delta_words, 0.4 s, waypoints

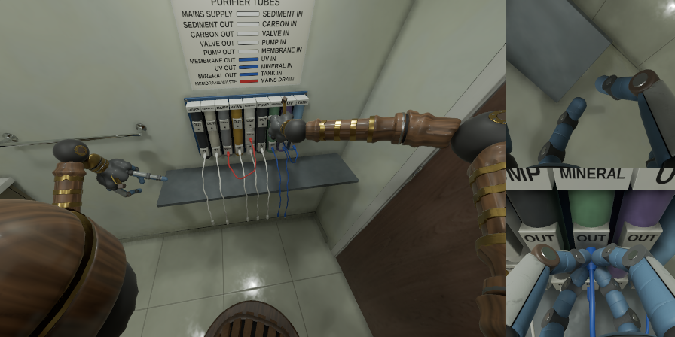R 116 433 758, -12 43 89, 75 63 -21, 9, tips 0 -13 177, 14 1 177, -1 16 178, -14 1 178. L -532 608 514, 21 94 28, 7 27 -96, 24, tips 0 22 179, 146 0 158, 0 -22 179, -146 0 157. Base. Head 15 44. Camera 1586, 0 69 72, 100 0 0

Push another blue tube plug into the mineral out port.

R right 1 down 1 near 2 tipaway 0 close 9t500518489i474499483m500473483r527500483 L right 0t500500500i500500500m500499500r501500500 B501500501 E499500
